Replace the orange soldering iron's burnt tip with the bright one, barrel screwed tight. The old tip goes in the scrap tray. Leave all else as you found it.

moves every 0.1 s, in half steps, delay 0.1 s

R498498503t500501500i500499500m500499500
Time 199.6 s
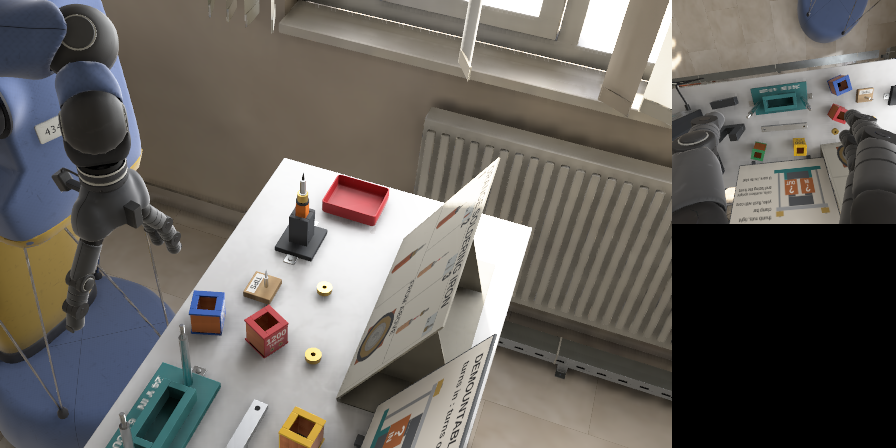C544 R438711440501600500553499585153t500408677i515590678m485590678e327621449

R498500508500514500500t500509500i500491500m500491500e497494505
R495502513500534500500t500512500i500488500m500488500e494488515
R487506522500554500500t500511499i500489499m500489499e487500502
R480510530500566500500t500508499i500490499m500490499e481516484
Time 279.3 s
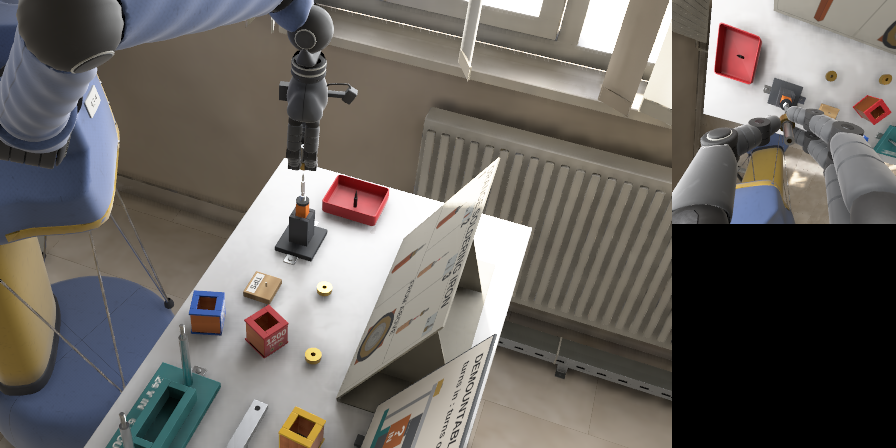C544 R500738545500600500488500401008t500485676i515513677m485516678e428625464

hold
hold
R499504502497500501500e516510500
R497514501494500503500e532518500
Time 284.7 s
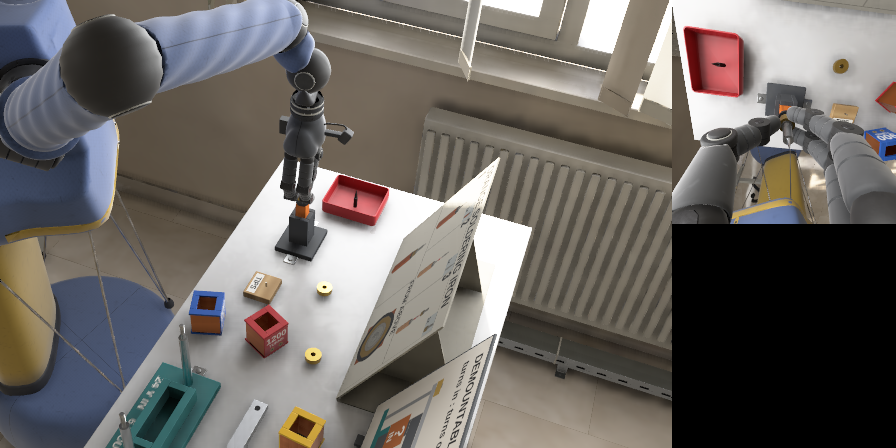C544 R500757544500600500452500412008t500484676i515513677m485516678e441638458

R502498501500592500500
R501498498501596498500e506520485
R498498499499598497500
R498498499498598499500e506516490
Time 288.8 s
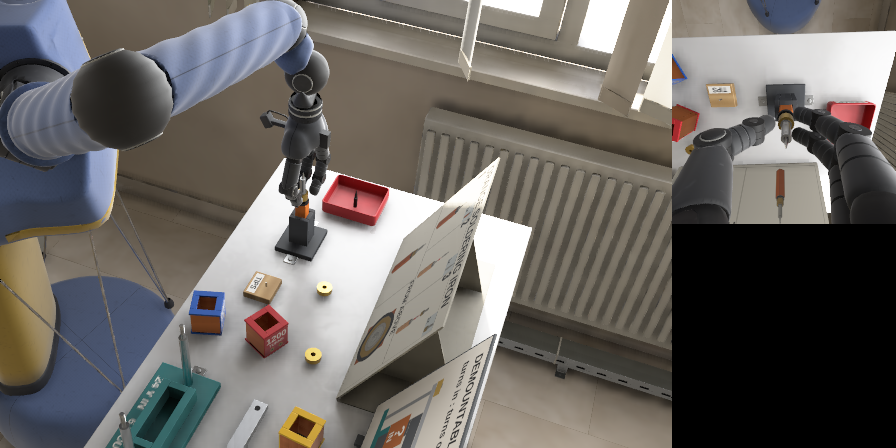C544 R499758543500600500526500596023t500477676i515522678m485522678e443644454

R500498500500404500500
R501496503500404500500e497500501
R500496504500404500500
R499498502499404502500
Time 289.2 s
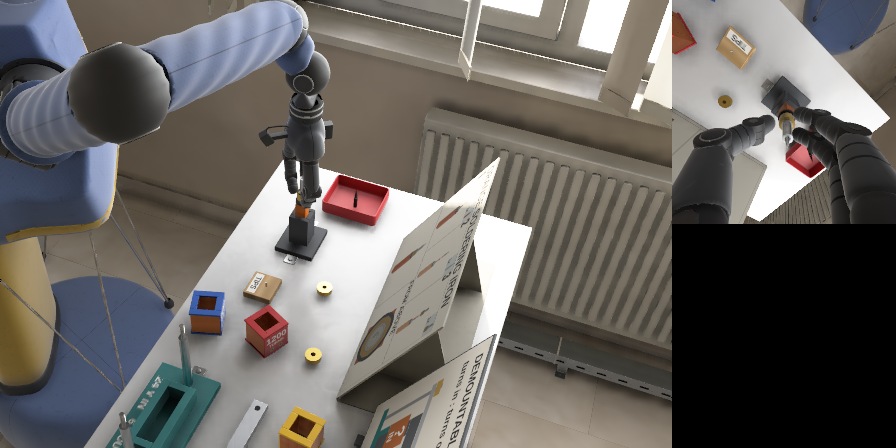C544 R500758543500600500448500585023t500477676i515522678m485522678e442643455

R499498502499404502500e501496503
R500498504502404501500
R500498504502402501500
R498496503500402500500e497496501
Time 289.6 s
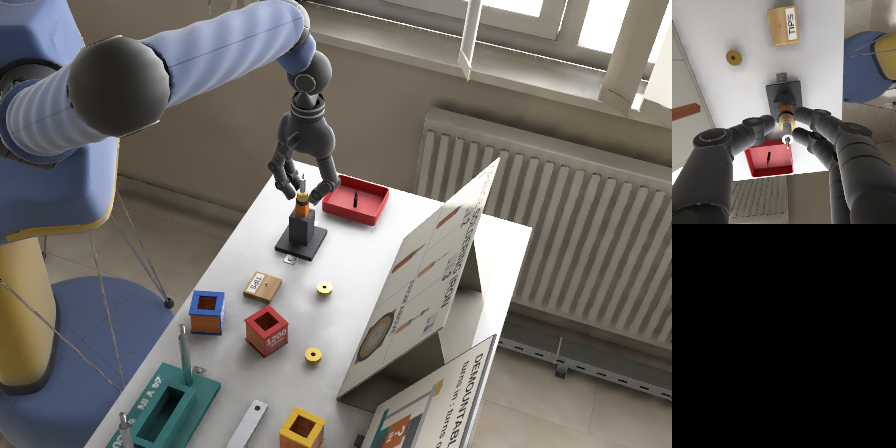C544 R500758543500600500407500537023t500477676i515522678m485522678e442640456

R498496503500404500500
R498498503500404500500
R498498503500404500500e497496501
R497496505500404500500
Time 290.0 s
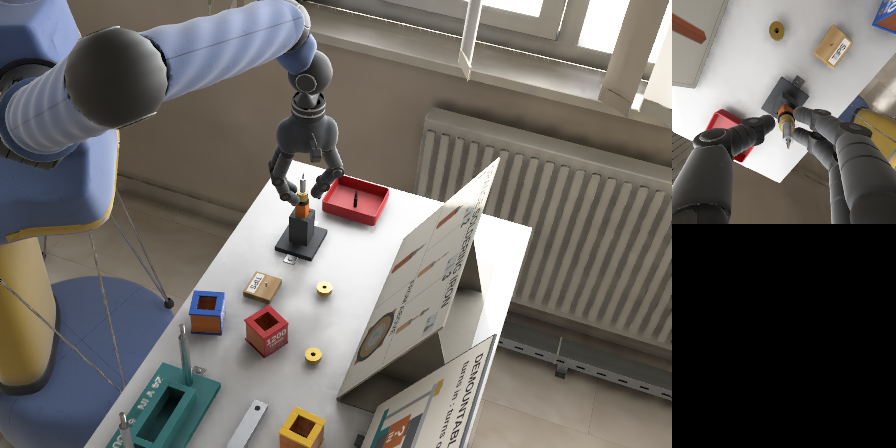C544 R500758544500600500406500466023t500477676i515522678m485522678e441638458

R498496503502404501500
R498496503502404501500e496498500
R495498504500404500500
R495498504500404500500e497498501
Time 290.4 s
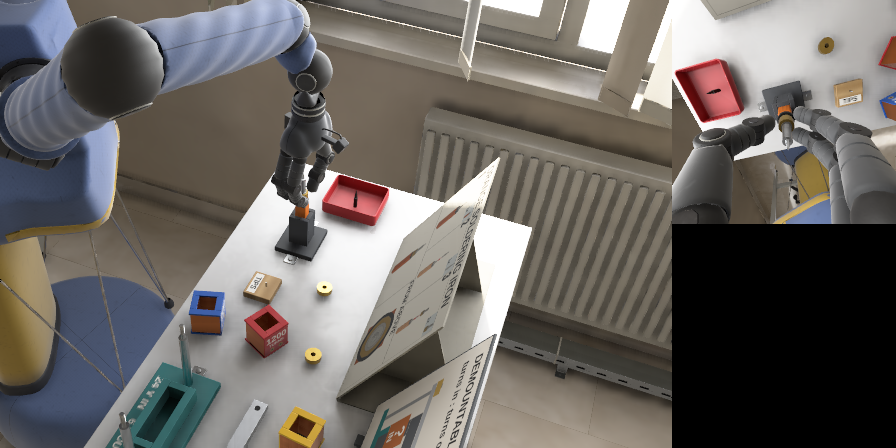C544 R500758544500600500461500408023t500477676i515522678m485522678e440636459

R495496504500404500500
R496498502502404501500
R495498501502404501500e496496500
R496498500500404500500
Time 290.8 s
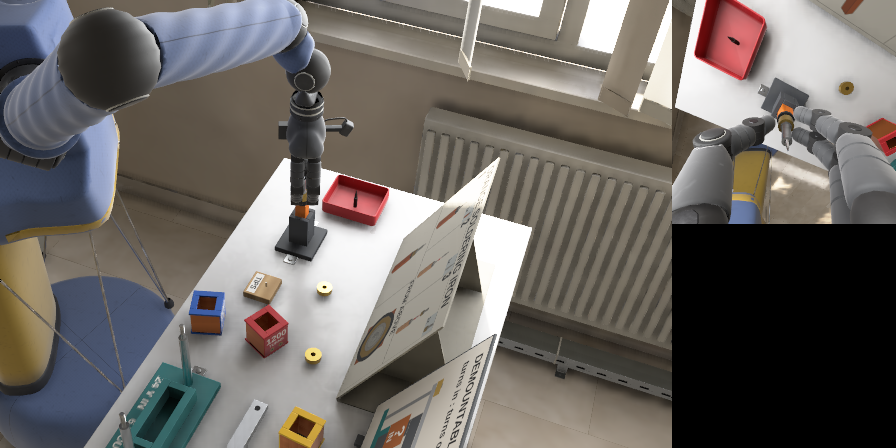C544 R499758544500600500523500403023t500477676i515522678m485522678e439634460

R496496500500402500500e496498500
R495496501500404500500
R497498501500410500500
R497498501500444500500
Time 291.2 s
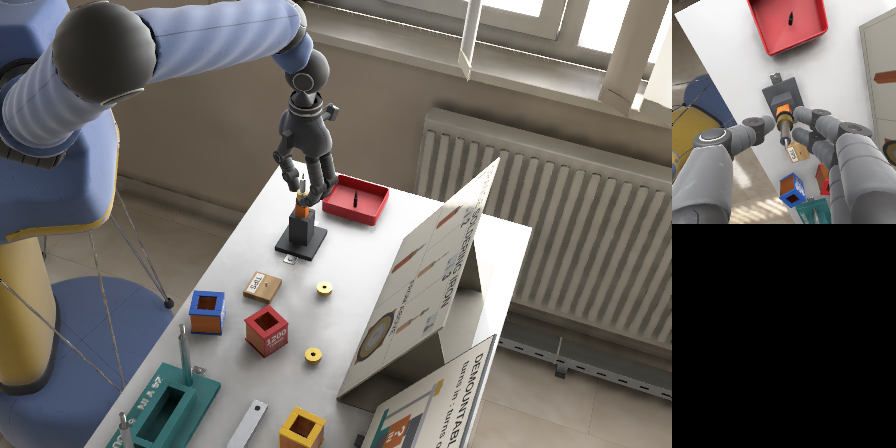C544 R499758544500600500582500442023t500477676i515522678m485522678e437632461

hold
R496496502500498500500
hold
Rt500504500i500496500m500497500
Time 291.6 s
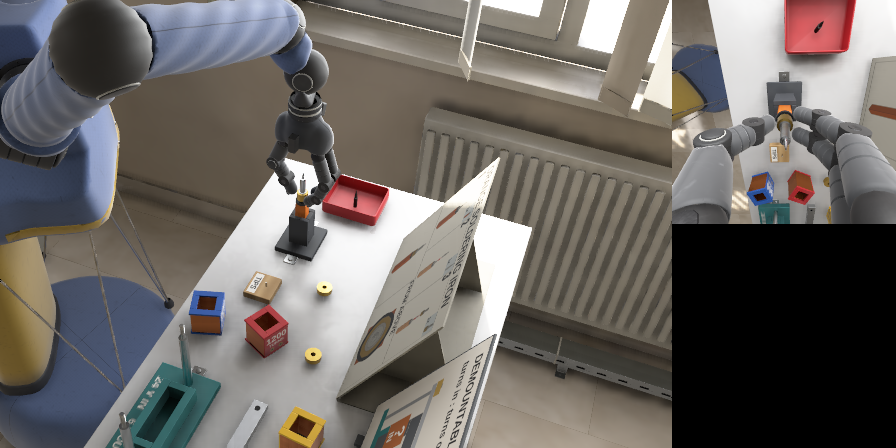C544 R499758544500600500590500456023t500477676i515522678m485522678e437632462

R496498502500502500500i500495500m500496500
R496498502500504500500t500505500i500495500
R496498502500504500500t500504500i500495500m500496500
R496498502500504500500t500505500i500495500m500496500
